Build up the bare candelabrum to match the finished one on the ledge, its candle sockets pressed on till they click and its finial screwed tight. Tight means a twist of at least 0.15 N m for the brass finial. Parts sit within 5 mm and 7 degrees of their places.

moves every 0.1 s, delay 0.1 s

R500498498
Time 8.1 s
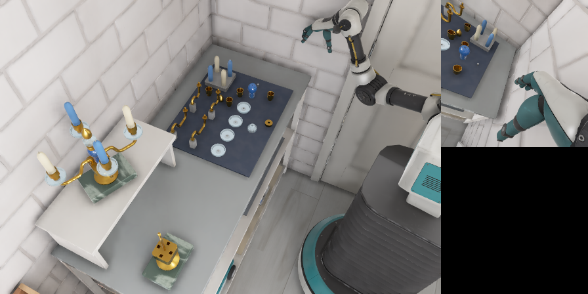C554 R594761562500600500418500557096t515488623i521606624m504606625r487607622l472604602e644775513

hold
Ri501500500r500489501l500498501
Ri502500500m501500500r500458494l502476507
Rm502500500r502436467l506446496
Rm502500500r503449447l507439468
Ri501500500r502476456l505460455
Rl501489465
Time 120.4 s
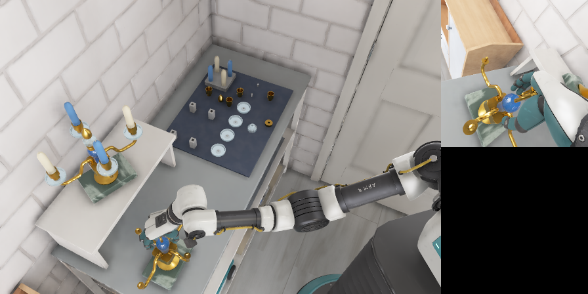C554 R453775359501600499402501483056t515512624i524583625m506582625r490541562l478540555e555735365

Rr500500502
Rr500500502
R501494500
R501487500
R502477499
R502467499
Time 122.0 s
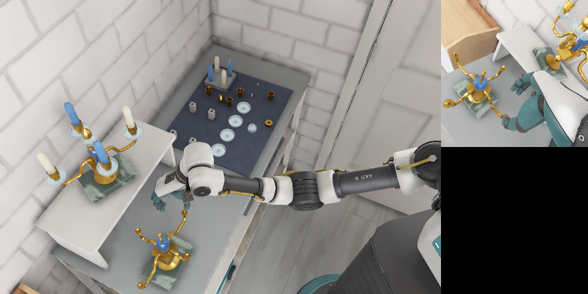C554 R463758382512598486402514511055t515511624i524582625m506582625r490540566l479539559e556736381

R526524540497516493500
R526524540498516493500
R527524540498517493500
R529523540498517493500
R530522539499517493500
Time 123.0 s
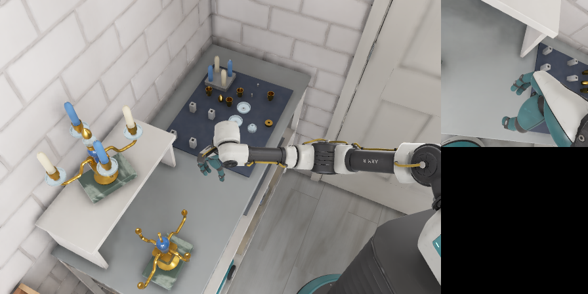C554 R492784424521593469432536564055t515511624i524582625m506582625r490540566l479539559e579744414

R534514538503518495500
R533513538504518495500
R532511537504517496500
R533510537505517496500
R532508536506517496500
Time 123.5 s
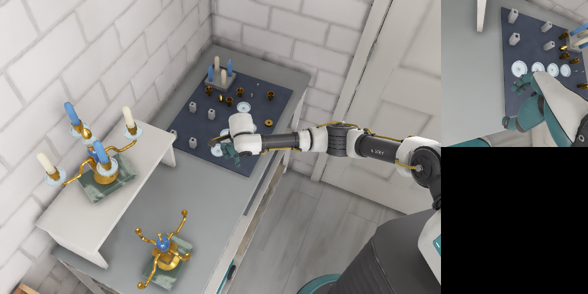C554 R509792445518593468460537584055t515511624i524582625m506582625r490540566l479539559e592740429

R531507536506517497500
R530505537507518498500
R530504537508517498500
R529504537508517499500
R529502538509517500500
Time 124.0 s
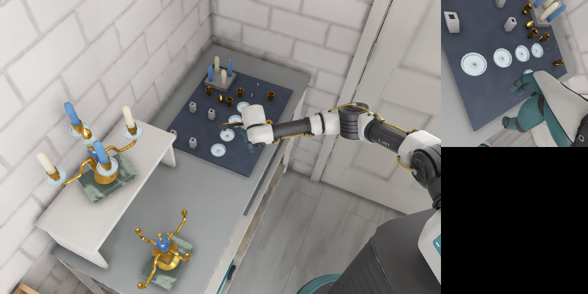C554 R525797465513596474490528596055t515511624i524582625m506582625r490540566l479539559e601731440

R528501538509516500500
R527500539510515501500
R526500540510515502500
R527500542511515503500
R525502539510513503500
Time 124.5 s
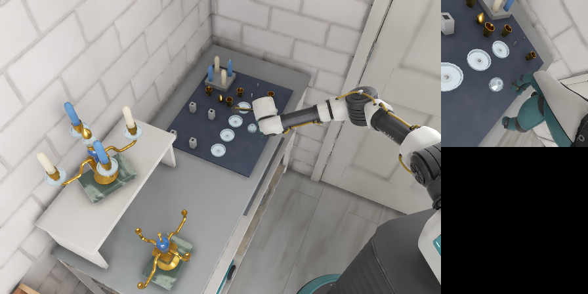C554 R538799487506599487518512598055t515511624i524582625m506582625r490540566l479539559e606722446

R521506533509510503500
R515508522506507502500
R509509510504504501500
R504507502
R501503499
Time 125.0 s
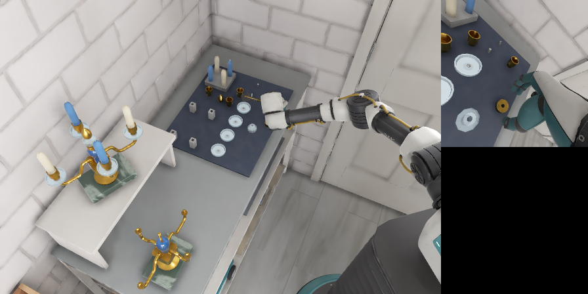C554 R547803503500600499534501594055t515511624i524582625m506582625r490540566l479539559e608726444

hold
hold
hold
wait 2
R500497497
hold
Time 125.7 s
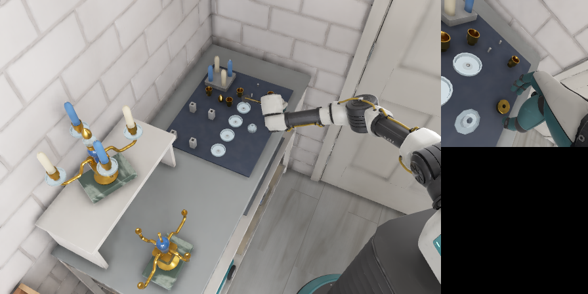C554 R547804504500600500534500594055t515511624i524582625m506582625r490540566l479539559e608728443

hold
hold
R500502498t500502500i500499500m500499500
R499508497500500501500t501507500i499496500m500496500r500500499l500500499
R499514497t500502500i500499500m500499500r500499500l500501500
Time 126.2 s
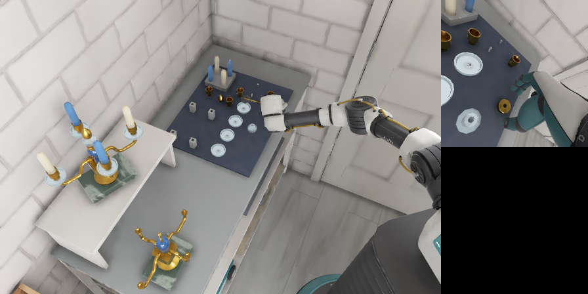C554 R547806503500600500534500594054t515512625i524582625m506582625r490540566l479539559e607729442

R500515498t500507499i500496500m500496499r500500499l500500499
R500512497t500502500i500499500m500498500r500500501l500500501
R500506498t500507499i500496499m500496499r500500499l500500499
R501501498t500498500i500499500m500500501r500500501l500500501
hold
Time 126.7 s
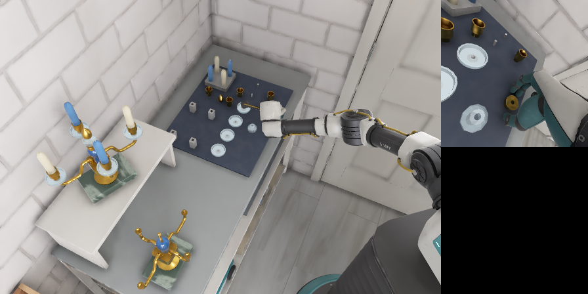C554 R546812503500600500534500594042t515520624i524577625m506577625r490540565l478539559e604737437

Rm500501500
hold
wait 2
Rt500505500i500495500m500496500
hold
Ri500495500m500496500
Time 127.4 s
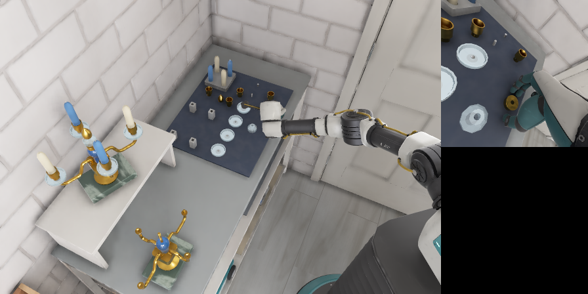C554 R546812503500600500534500594046t515516624i524578625m506578625r490540566l478539560e604737437

Rt500504500i500495500m500496500
Ri500495500m500496500
Rt500503500i500495500m500496500
Rt500503500i500498500m500496500
Rt500504500i500501500m500496500
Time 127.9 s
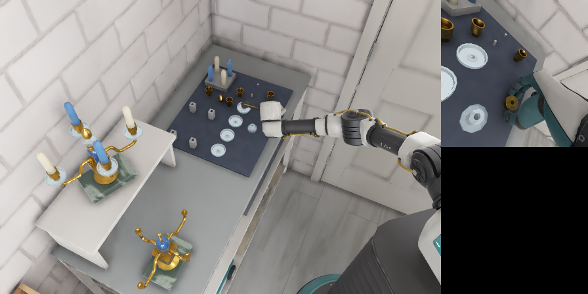C554 R546812503500600500534500594032t515523624i524569626m506571625r490540566l478539560e604737437

Ri500501500m500496500
Rt500504500m500496500
Rt500502500i500497500m500499500
Rt500505499i499496499m500498499r500500497l501500498
R500493498
R500485498t500507498i499495499m500496498r500500497l501500497
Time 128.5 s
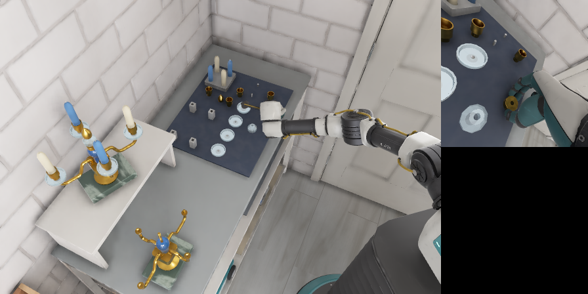C554 R546812503500600500534500594026t515526624i524568626m506567625r490540566l479539559e604737437

R497476492499498499500t500508498m500495499r500500497l501500497
R493471481496496497500t500509498r500500497
R488473467493492496500r500500497l500500498
R483480456491488495500t501510498i500495499m500495498r500500497l500500498
R481486451490486494500t501511498i500494499l500500498
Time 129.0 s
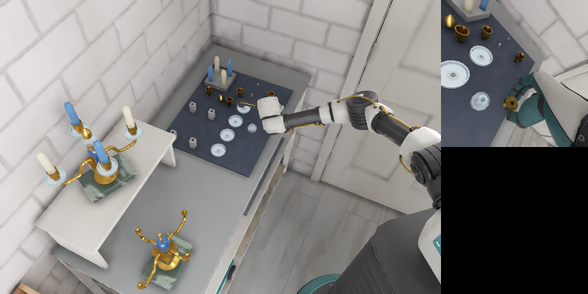C554 R543802493504600494527505596025t515527624i523567625m506566625r490540561l479539555e608726444

R479489450489485494500m500494498r500501497l500501498
R478491453489484496500t501511497m500495498l500501498
R476493455489483498500
R476492458490483499500r500501499l500501499
R474491459490482500500
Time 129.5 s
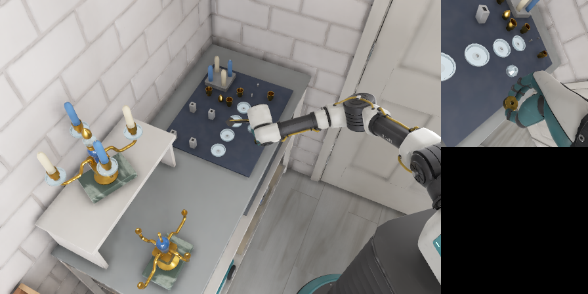C554 R531797469515596478499522598024t515527624i524567626m506566625r490541557l479540552e605727443

R473490460491482501500
R471490462492483502500r499501499l500501499
R470490462492482503500
R469489462493482504500
R468487462494482505500
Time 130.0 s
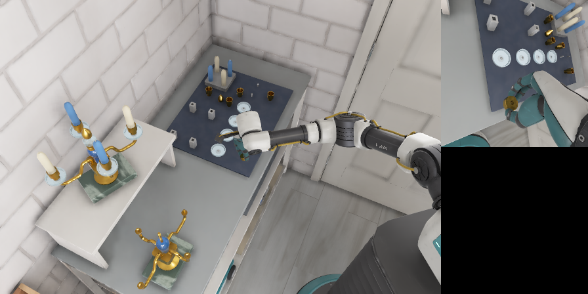C554 R516793448522593470468536587023t515528624i524567626m506566625r490542556l478542551e597737434

R466485462495482505500
R466484461495482506500
R466483461496482506500
R465481460497482507500
R466479460498482507500
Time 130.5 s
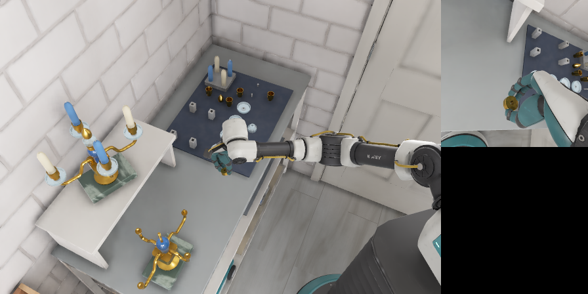C554 R498785428523592469438538568023t515528624i524567626m506566625r490542556l478542551e585744420

R467478460499482507500
R468476459499482507500
R469475459500483507500
R470474458500483507500t502510497i498493498r500501500
R471473458501483508500
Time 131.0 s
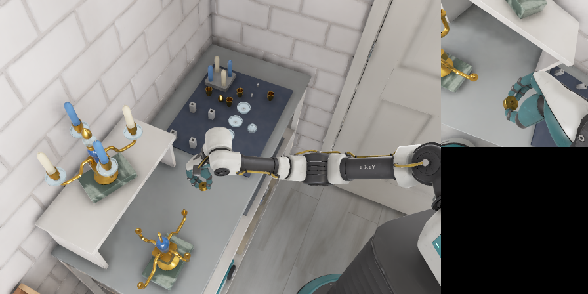C554 R480774406521594475415530543023t515528624i524567626m506566625r490542556l478542551e570744402

R472471459502483508500
R473469457503483508500
R476468457503484508500
R477468456504484508500
R478467456505484508500
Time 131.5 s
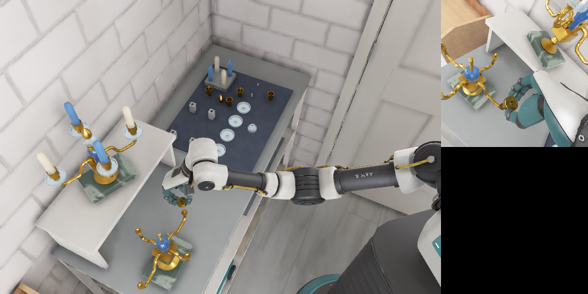C554 R465760385514598484403517515024t516527624i524567626m506565625r490543556l478542551e558738385

R480468456506484508500
R482468454506483509500
R485475459506485508500
R489485465505488507500
R493497476503492504500
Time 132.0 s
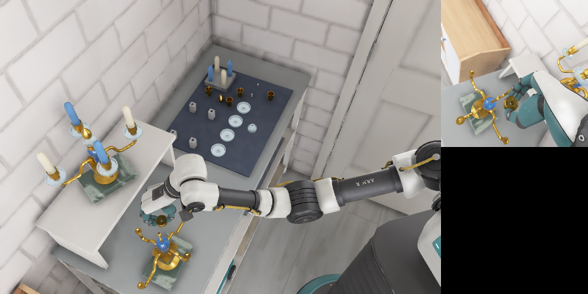C554 R454746363503600497401503488024t516527624i524567626m506565625r490543556l478542551e551728367

R498507489
R501508498
R502504500500500501500
R502499500
hold
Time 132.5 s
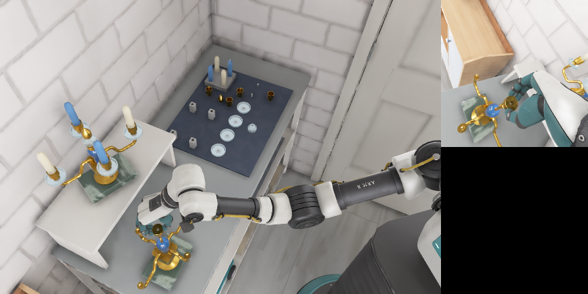C554 R453748359500600499402500483024t516527624i524567626m506565625r490543556l478542551e551727364

hold
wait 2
R502498500
hold
R502498500
hold
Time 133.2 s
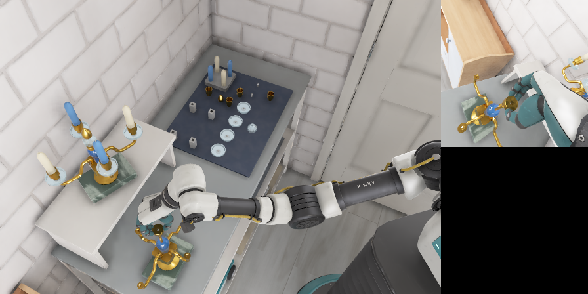C554 R453749359500600499402500483024t516527624i524567626m506565625r490543556l478542551e551728364

hold
Rt500511498
R501500499
R500502499
R500504499
R501503499
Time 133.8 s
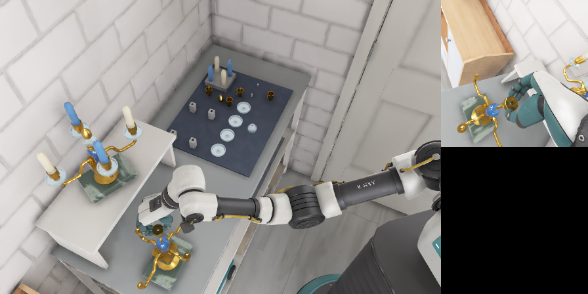C554 R453750359500600499402500483024t515527624i524567626m506565625r490543556l478542551e551728364

R502504499
R502503499
R502502499
R502501499
R501501499
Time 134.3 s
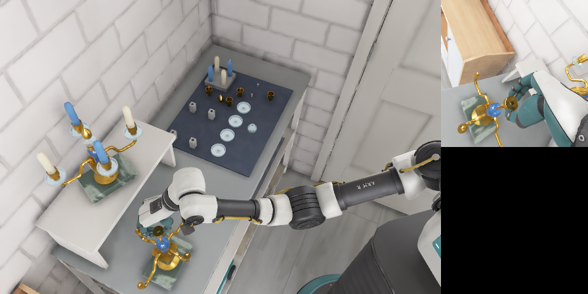C554 R453753359500600499402500483024t515527624i524567626m506565625r490543556l478542551e552729364

R501501499
R502500499
R502500499
R502501500
R502502500
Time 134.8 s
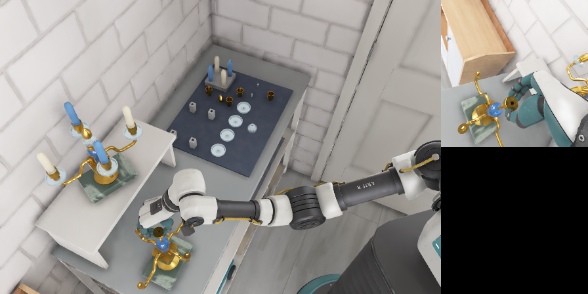C554 R453754359500600499402500483024t515527624i524567626m506565625r490543556l478542551e552730364

R501501499
R501499499
hold
hold
R502502499
R502508499
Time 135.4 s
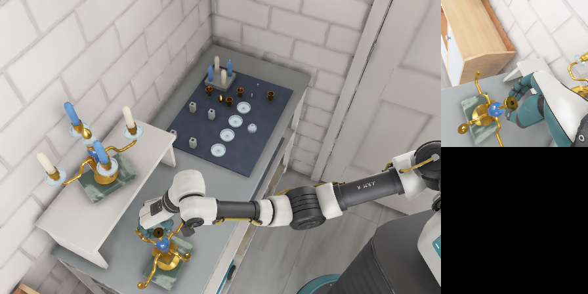C554 R452755359500600499402500483024t515527624i524567626m506565625r490543556l478542551e552730364

R502516499t502511497m500496499
R501520500
R502521500
R502518499
R502511499
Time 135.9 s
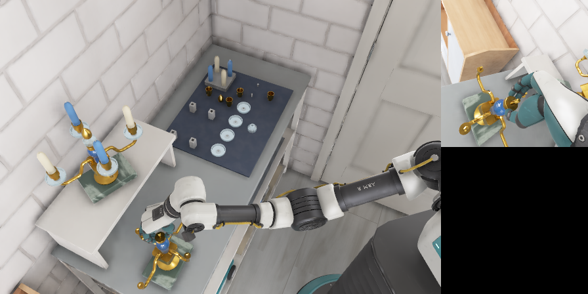C554 R453764359500600499402500483024t515527624i524567626m506565625r490543556l478542551e554733364

R501505499
hold
hold
R502498499
hold
Rt501508498i499495499m500497499
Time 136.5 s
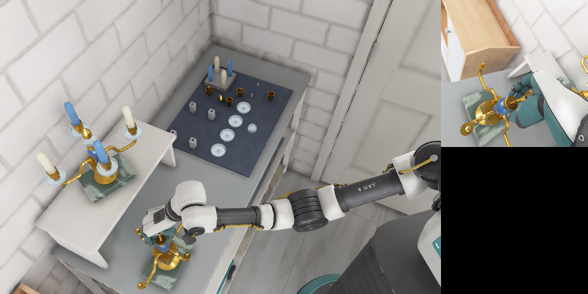C554 R453768359500600499402500483024t515527624i524567626m506565625r490543556l478542551e554734364

Rt500503500i500498500m500499500
Rt500499500i500501500m500501500
Rt500497500i500503500m500503500
Rt500495500i500505500m500505500
Rt500486500i500514500m500515500r500499502l501498504
Rt500489500i500511500m500513500r500498506l500499503
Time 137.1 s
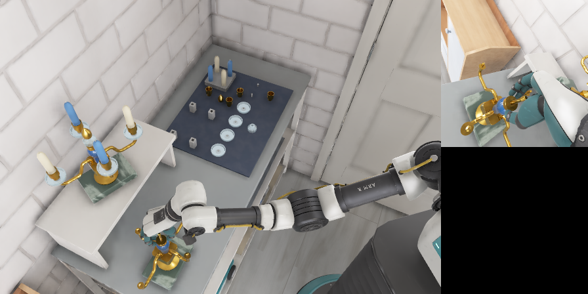C554 R453768359500600499402500483030t515524624i524570626m506568625r490543556l478542551e554734364

Rr500499504l501498506
hold
Rr500500502l500500503
Rl500500502
Rm501500500r500500502l500500502
R501497500r500500502
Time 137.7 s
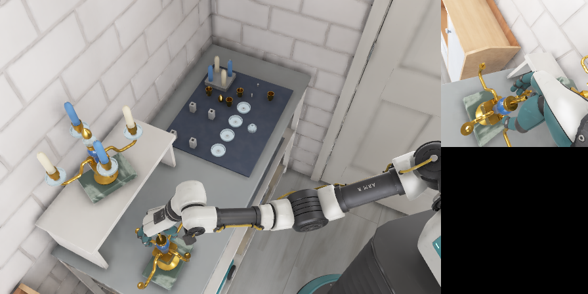C554 R453768359500600499402500483053t515513624i524581626m506581625r490541563l478540558e554734364

R502491500r500500502
R502483499r500500502l501500501
R502471499
R502462500500501500500r500499501
R504458509499504498500r500499501
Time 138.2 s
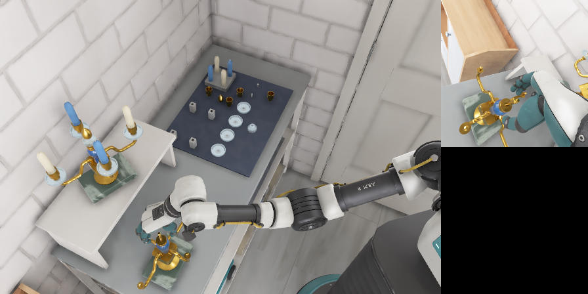C554 R453762359500600499402500483053t515513624i524581626m507581625r490541565l479539560e554733364

R509463520498507496500
R513479534496511495500
R517498543495515494500
R520512547495517493500
R521517547496517492500
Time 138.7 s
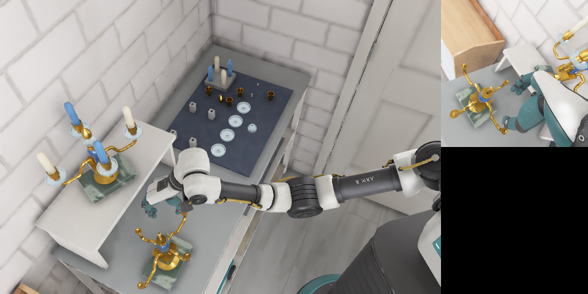C554 R458750374507599493400507502053t515513624i524581626m507581625r490540566l479539560e552730372

R522520544497517493500
R523520544497518493500
R525521544498518493500
R525521544498517494500
R526521544499517495500
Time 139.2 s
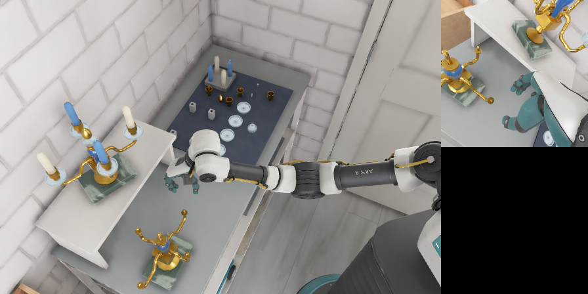C554 R470761398516597483408521532053t515513624i524581626m507581625r490540566l479539560e559738389

R527520544500518495500
R527519542500518495500
R528520543501518495500
R529519543502518495500
R530517542502518496500
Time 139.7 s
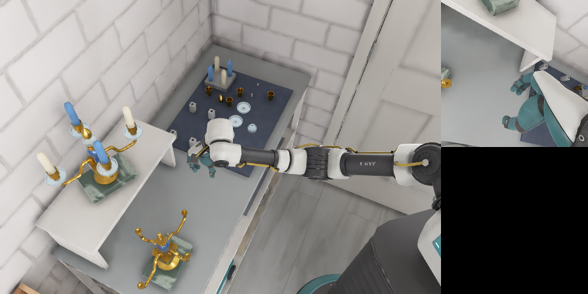C554 R484773422518596477425528560053t515513624i524581626m507581625r490540566l479539560e570742406

R530515542503518497500
R531515543503519497500
R530514542504518497500
R531513543505518498500
R531512543506518499500
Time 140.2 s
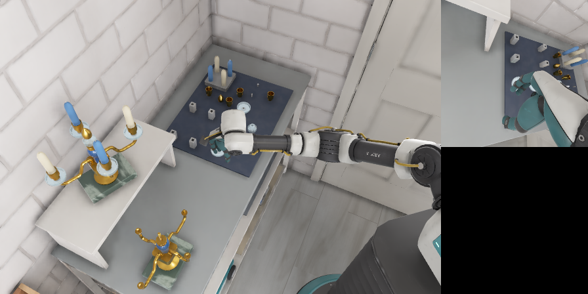C554 R499782445516596477451528583053t515513624i524581626m507581625r490540566l479539560e583741422

R531511543506519499500
R530510543507518500500
R530508544508517501500
R529508544508517501500
R529507544508517502500
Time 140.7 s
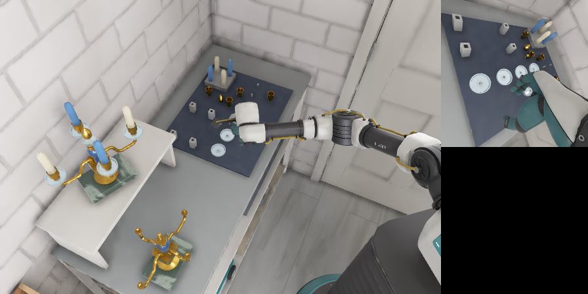C554 R514789469509598485481517597053t515513624i524581626m507581625r490540566l479539560e595735435

R529508544509516503500
R528509543509514503500
R524512537508511503500
R518513527506508503500
R511513515504505502500
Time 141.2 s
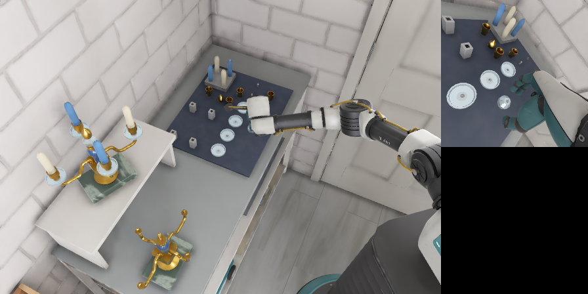C554 R527795492501600498506502600053t515513624i524581626m507581625r490540566l479539560e602730440

R506511506
R502505500501501500500
hold
R500498498
hold
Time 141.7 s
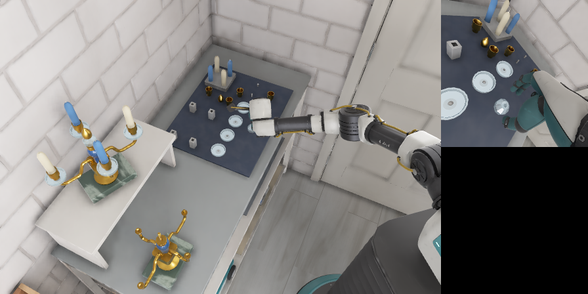C554 R529799495500600500509500600053t515513624i524581626m507581625r490540566l479539560e601733438

R501499498
R500504498
R499511498
R499519498
R500522498
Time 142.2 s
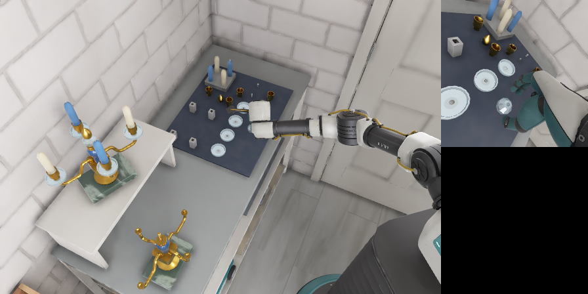C554 R529803495500600500509500600053t515513624i524581626m507581625r490540566l479539560e600736436

R500517497
R501509497
hold
R502499499
hold
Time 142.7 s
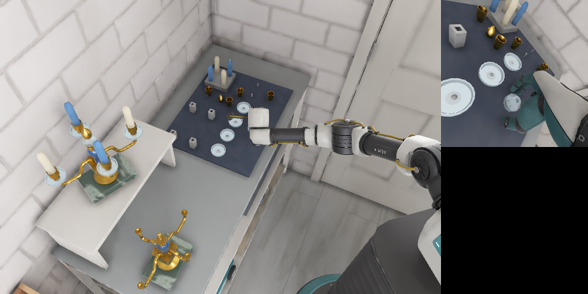C554 R528810494500600500509500600053t515513624i524581626m507581625r490540566l479539560e596741430

hold
R500497499500499500500
hold
Rt500505500i500495499m500495500
R501498498
Rt500505500i500495500m500495500
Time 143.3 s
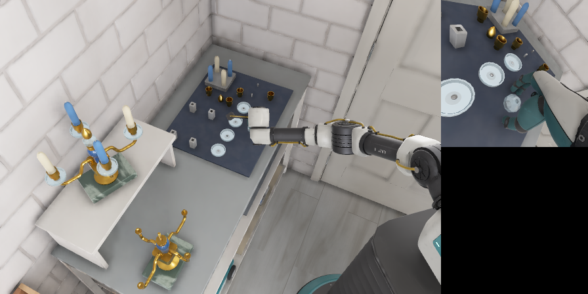C554 R528810494500600500508500600051t515514624i524580626m507580625r490540566l479539560e596741430

Rt500504500i500496500m500495500
Rt500504500i500496500m500495500
Ri500495500m500495500
Rt500504500i500496500m500495500
Rt500504500i500496500m500495500
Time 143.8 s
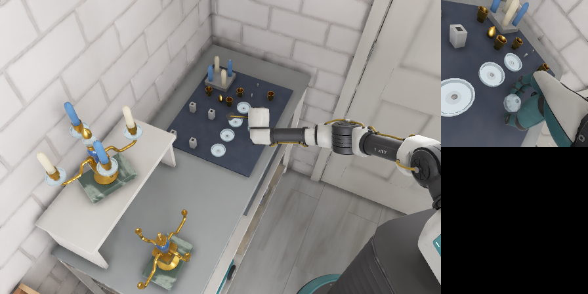C554 R528810494500600500508500600036t515520624i524572625m507572625r490540566l479539560e596741430

Rt500504500i500495500m500495500
Rt500501500i500499500m500499500
Rt500506499i499498500m499498499r500500499l500500499
Rt501511498i499497499m499496498r500500497l500500497
R501493498t501512498i499495499m500495498
R501485498t501512497i500493498m500493498r500500497
